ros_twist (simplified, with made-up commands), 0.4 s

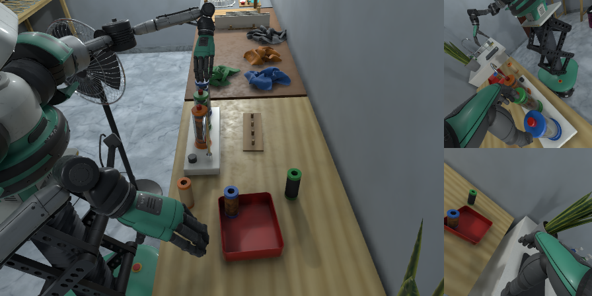R 420 -244 306, 0 -1 -100, 100 0 0, 96, tips 15 -12 123, 21 106 124, 4 106 125, -13 107 122, -28 104 102. L 434 521 240, 0 -1 -100, 15 99 -1, 77, tips 16 -1 124, 21 -93 126, 4 -92 125, -13 -93 122, -28 -94 107. Base. Camera 537 -559 806, -3 75 -66, 100 0 -4

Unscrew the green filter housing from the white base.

right_twist: {linear: {x: 0.000, y: -0.003, z: -0.001}, angular: {x: 0.00, y: 0.00, z: 0.00}}
right_gripper: {position: 0.096}
right_thumb: {thumb_x: 0.000, thumb_y: 0.000, thumb_z: 0.000}
right_index: {index_x: 0.000, index_y: 0.000, index_z: 0.000}
right_middle: {middle_x: 0.000, middle_y: 0.000, middle_z: 0.000}
right_ring: {ring_x: 0.000, ring_y: 0.000, ring_z: 0.000}
right_little: {little_x: 0.000, little_y: 0.000, little_z: 0.000}
left_twist: {linear: {x: 0.000, y: -0.003, z: 0.001}, angular: {x: 0.00, y: 0.00, z: 0.00}}
left_gripper: {position: 0.077}
left_thumb: {thumb_x: 0.000, thumb_y: 0.000, thumb_z: 0.000}
left_index: {index_x: 0.000, index_y: 0.000, index_z: 0.000}
left_middle: {middle_x: 0.000, middle_y: 0.000, middle_z: 0.000}
left_ring: {ring_x: 0.000, ring_y: 0.000, ring_z: 0.000}
left_little: {little_x: 0.000, little_y: 0.000, little_z: 0.000}
cmd_vel: {linear: {x: 0.017, y: -0.099}, angular: {z: -0.006}}
